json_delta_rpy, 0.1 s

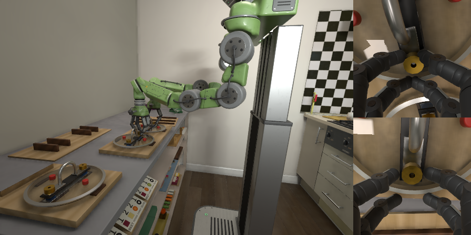R 548 -179 60, 1 0 -100, 99 11 1, 28, tips 18 -22 146, 18 22 147, -18 22 147, -18 -21 146. L 537 68 59, -1 0 -100, 97 -23 -1, 12, tips 20 13 145, 18 -15 145, -18 -4 146, -18 5 145. Base. Camera 161 905 344, 20 -96 -22, -98 -21 3

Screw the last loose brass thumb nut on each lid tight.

{"right": {"position": {"x": 1.1, "y": -0.2, "z": -0.1}, "rotation": {"roll": 0.0, "pitch": 0.0, "yaw": 1.6}, "grip": 0.16, "thumb": {"thumb_x": 0.0, "thumb_y": 2.9, "thumb_z": 0.2}, "index": {"index_x": 0.0, "index_y": -2.0, "index_z": 0.0}, "middle": {"middle_x": 0.0, "middle_y": -1.9, "middle_z": 0.0}, "ring": {"ring_x": 0.0, "ring_y": 1.9, "ring_z": 0.0}}, "left": {"grip": 0.00}}
